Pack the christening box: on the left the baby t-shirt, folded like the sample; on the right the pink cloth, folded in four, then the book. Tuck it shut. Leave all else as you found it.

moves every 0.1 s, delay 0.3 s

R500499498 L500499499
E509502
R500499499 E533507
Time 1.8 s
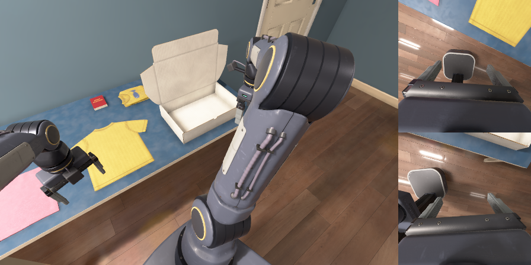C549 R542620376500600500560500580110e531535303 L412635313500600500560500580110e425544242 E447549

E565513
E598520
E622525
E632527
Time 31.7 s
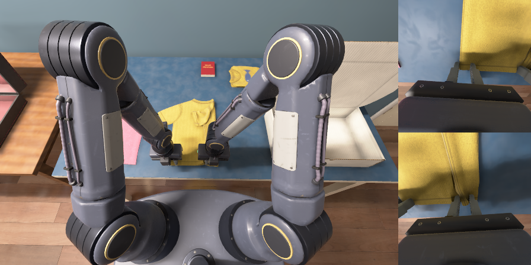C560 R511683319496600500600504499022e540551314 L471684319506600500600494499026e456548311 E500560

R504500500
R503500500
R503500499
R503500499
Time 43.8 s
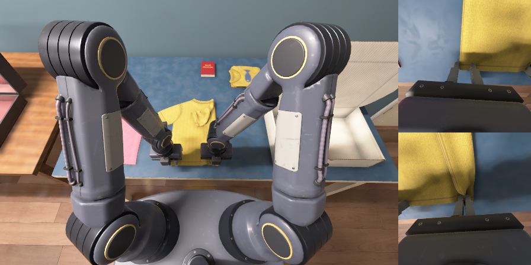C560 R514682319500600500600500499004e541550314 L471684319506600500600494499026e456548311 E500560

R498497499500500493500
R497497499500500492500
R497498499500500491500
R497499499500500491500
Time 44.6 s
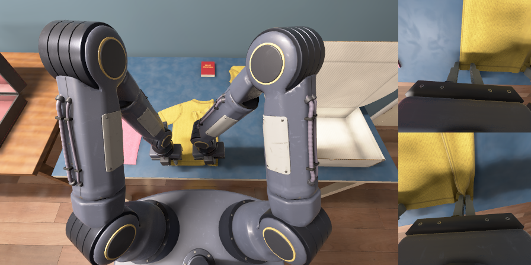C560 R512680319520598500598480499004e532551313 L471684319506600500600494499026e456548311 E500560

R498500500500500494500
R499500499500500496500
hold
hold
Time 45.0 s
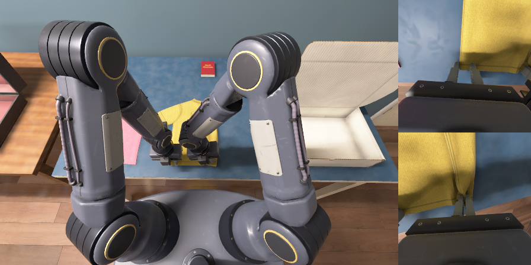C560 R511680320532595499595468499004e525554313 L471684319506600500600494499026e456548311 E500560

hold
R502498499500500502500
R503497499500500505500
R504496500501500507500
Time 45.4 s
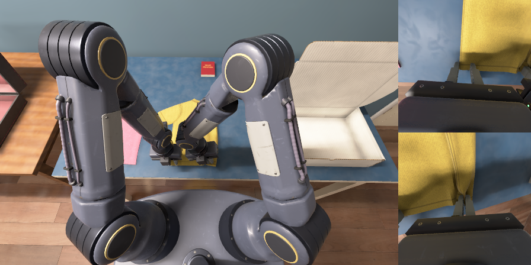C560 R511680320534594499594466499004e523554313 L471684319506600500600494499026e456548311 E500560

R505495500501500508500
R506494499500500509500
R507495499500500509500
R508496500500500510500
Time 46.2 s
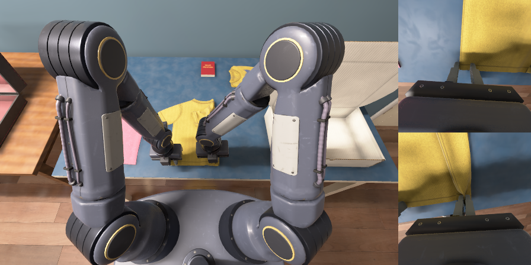C560 R515677320512599500599488499004e537548311 L471684319506600500600493499026e456548311 E500560

R510497500501500510500
R510498500500500509500
R510499500500500508500
R509499501500500507500
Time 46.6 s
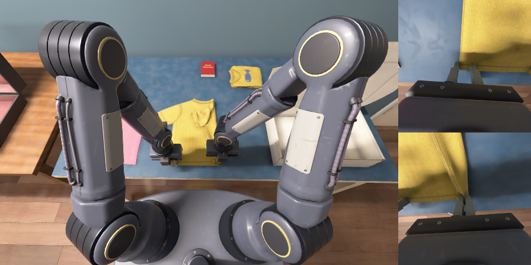C560 R519676320496600500600504499004e550546310 L471684319506600500600494499026e456548311 E500560

R507499500500500506500
hold
hold
hold
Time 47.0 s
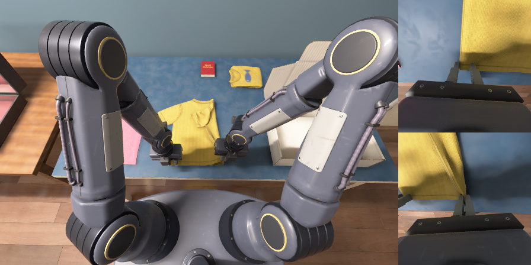C560 R523676321485599500599515499004e562547309 L471684319506600500600494499026e456548311 E500560

R500500500
hold
hold
R498498499500500499500
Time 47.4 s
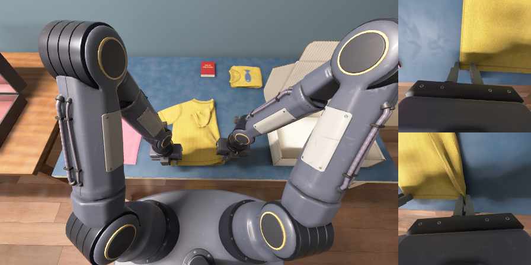C560 R524676321483599500599517499004e565547309 L471684319506600500600494499026e456548311 E500560

R496498499500500498500
R494498499500500497500
R494498498500500496500
R494498498500501495500
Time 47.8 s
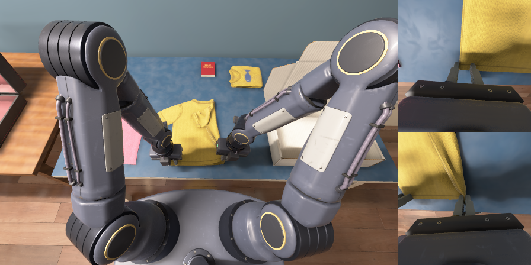C560 R523676321484599500599516499004e565547309 L471684319506600500600494499026e456548311 E500560

R494498499500501495500
R494498499500500495500e487499501
R493499499501500495500e487500502
R493500499500500495500e484500502
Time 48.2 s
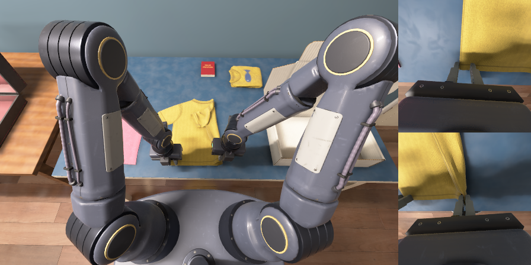C560 R521675320490600500600510498004e559546309 L471684319506600500600494499026e456548311 E500560

R493500498500500494500e483500502
R494500498500500494500e484501502
R494501499500500494500
R494501499500500495500
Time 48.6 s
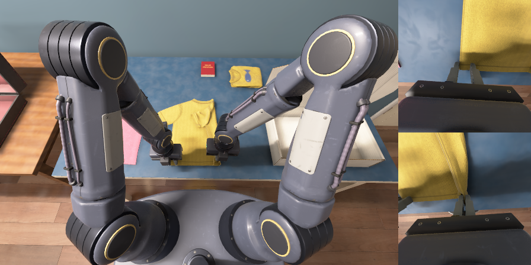C560 R518675320498600500600502498004e552546309 L471684319506600500600494499026e456548311 E500560

R494502499500500495500
R494502499500500495500
R494503498500500495500
R495504499500500496500
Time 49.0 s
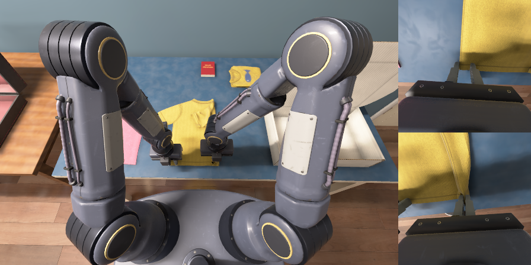C560 R515675320507600500600493498004e545547310 L471684319506600500600494499026e456548311 E500560

R496505499500500496500
R496505499500500497500
R496504499500500497500
R498502499
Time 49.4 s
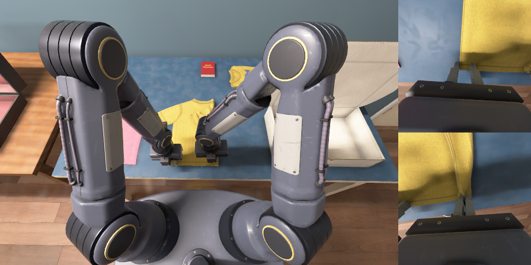C560 R513677320514599500599486498004e539548311 L471684319506600500600494499026e456548311 E500560

hold
hold
hold
hold
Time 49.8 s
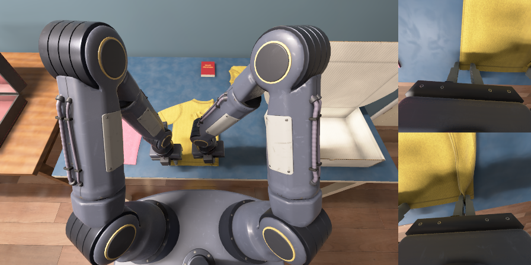C560 R512679320517599500598483498004e534550312 L471684319506600500600494499026e456548311 E500560

R498499499500499500500
R495499499
R494499499500499501500
R495500499500500502516
R496500499500500502500
R497499500500500502500
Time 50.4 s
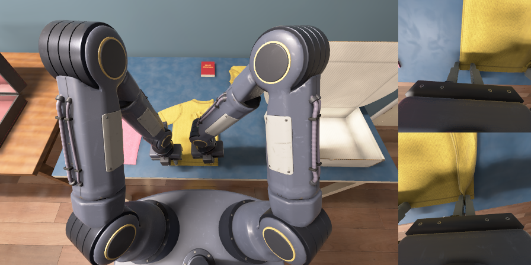C560 R511679320517599500599483499004e533550312 L471684319506600500600494499026e456548311 E500560

R497499500500500503500
R497498499500500504500
R497497499501500505500
R496495499501500505500
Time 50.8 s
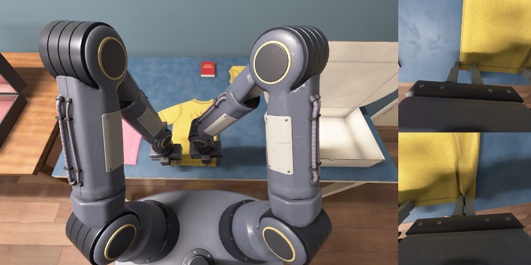C560 R509679320514599500599486499009e534550312 L471684319506600500600494499026e456548311 E500560

R496492500500500505500
R496489501500500505500
R497486503500500504500
R497484504500500504500
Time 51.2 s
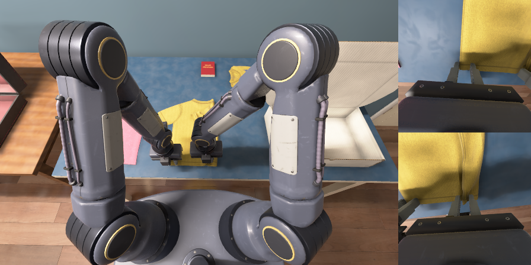C560 R507677320508600501600492499020e537549312 L471684319506600500600494499026e456548311 E500560

R498488503
hold
hold
hold
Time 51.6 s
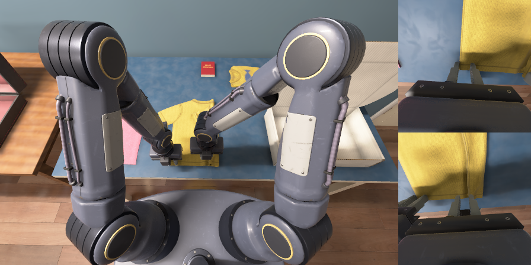C560 R506672321501600500600499499020e544546310 L471684319506600500600494499026e456548311 E500560

R501500500500500500516
R501498507500499500500
R500496515499498500500
R499494520499498500500
R499494522500497500500
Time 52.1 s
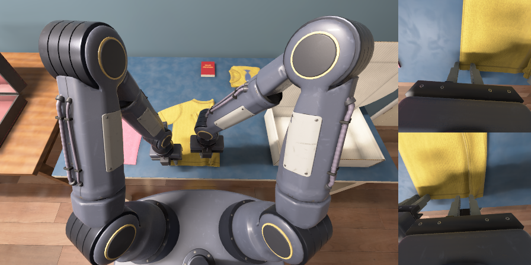C560 R506671322500600500600500499020e545546309 L471684319506600500600494499026e456548311 E500560

R498493524500497500500
R498493526500496500500
R497494526501496500500
R495495526501496500500e505510510
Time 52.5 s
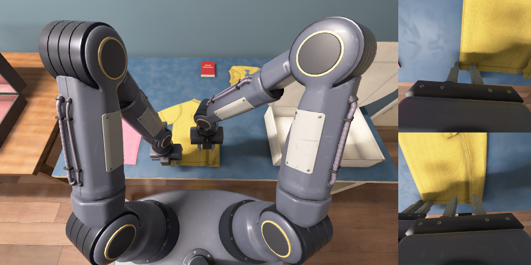C560 R505669330500600499600500503036e549548312 L471684319506600500600494499026e456548311 E500560

R494495526500496500500
R494495526500496500500
R493497525501495500500
R492498524501494500500
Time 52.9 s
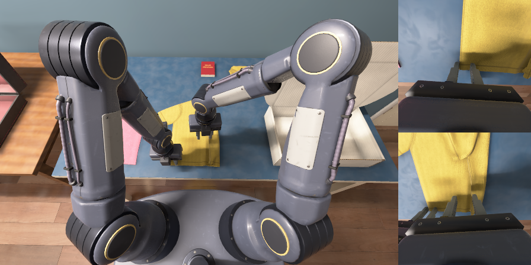C560 R504666342500600500600500509036e552551315 L471684319506600500600494499026e456548311 E500560

R488500523502493500500
R484500522504493500500
R478501521505493500500
R474502520505492501500
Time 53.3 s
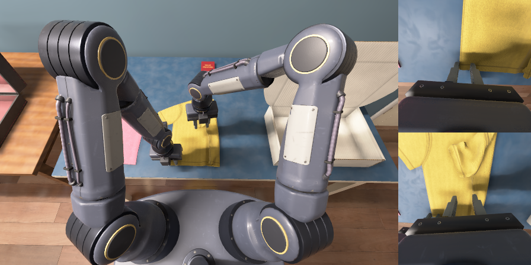C560 R501665353500600500599500516036e551556320 L471684319506600500600494499026e456548311 E500560

R470503519505492501500
R468503518505492500500
R465504517505492500500
R466504515505493501500
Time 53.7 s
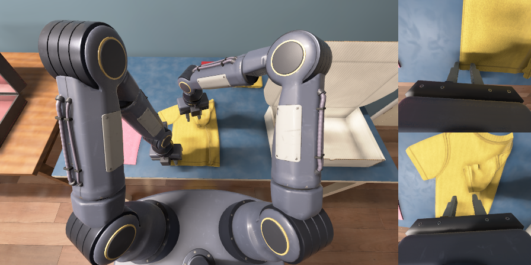C560 R492665363499600506596499528036e545561324 L471684319506600500600494499026e456548311 E500560

R469505513505493501500
R471505512504493500500
R474506510503494500500
R477507509503495501500
